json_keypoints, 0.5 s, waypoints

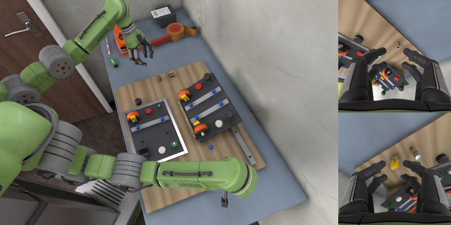R 272 -606 117, 22 6 -97, -27 96 -1, 37, tips 18 -26 147, 18 26 147, -18 26 147, -18 -26 146. L 626 -101 167, -3 -31 -95, 100 -9 0, 37, tips 18 26 146, 18 -26 147, -18 -26 147, -18 26 147. Base. Camera 78 -552 856, 41 27 -87, 43 -90 -8
{"right": {"points": [245.2, -612.7, 233.7, 279.7, -633.2, 117.1, 264.3, -578.7, 116.7], "thumb": [18.4, -26.4, 147.0], "index": [18.4, 26.3, 146.8], "middle": [-18.4, 26.3, 146.6], "ring": [-18.4, -26.3, 146.4]}, "left": {"points": [629.5, -64.6, 281.4, 654.1, -104.0, 167.2, 597.8, -98.8, 167.3], "thumb": [18.5, 26.3, 146.3], "index": [18.4, -26.3, 146.7], "middle": [-18.4, -26.4, 146.6], "ring": [-18.4, 26.4, 146.7]}, "base": [0.0, 0.0, 0.000]}

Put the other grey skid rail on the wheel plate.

{"right": {"points": [382.9, -692.1, 204.8, 404.4, -712.3, 85.1, 365.5, -670.8, 84.5], "thumb": [18.4, -26.8, 146.5], "ring": [-18.4, -26.6, 146.4]}, "left": {"points": [630.1, -64.5, 280.8, 654.7, -103.9, 166.7, 598.4, -98.7, 166.7], "thumb": [18.5, 27.0, 146.4], "index": [18.4, -26.8, 146.9], "middle": [-18.4, -27.1, 146.7], "ring": [-18.4, 26.8, 146.7]}}
